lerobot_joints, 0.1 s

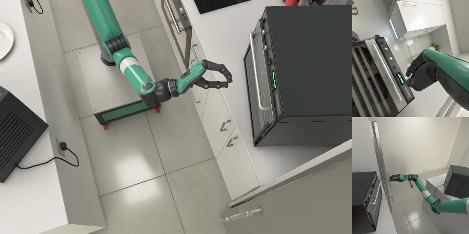R joints -11 32 89 94 -66 -96, 702 368 362, 46 84 -28, -37 47 80, 6, tips 21 45 153, 33 71 155, 10 71 155. Camera 1123 34 1380, -32 12 -94, 32 95 1
{"j1.pos": -10.5, "j2.pos": 31.8, "j3.pos": 89.5, "j4.pos": 93.7, "j5.pos": -66.0, "j6.pos": -95.6, "grip.pos": 5, "thumb_x.pos": 21.1, "thumb_y.pos": 44.8, "thumb_z.pos": 153.1, "index_x.pos": 33.4, "index_y.pos": 71.1, "index_z.pos": 154.7, "middle_x.pos": 9.5, "middle_y.pos": 71.0, "middle_z.pos": 154.8}

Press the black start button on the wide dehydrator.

{"j1.pos": -14.4, "j2.pos": 29.4, "j3.pos": 88.3, "j4.pos": 102.2, "j5.pos": -60.3, "j6.pos": -105.3, "grip.pos": 5, "thumb_x.pos": 21.2, "thumb_y.pos": 44.5, "thumb_z.pos": 153.2, "index_x.pos": 33.4, "index_y.pos": 71.3, "index_z.pos": 154.7, "middle_x.pos": 9.5, "middle_y.pos": 71.1, "middle_z.pos": 154.9}
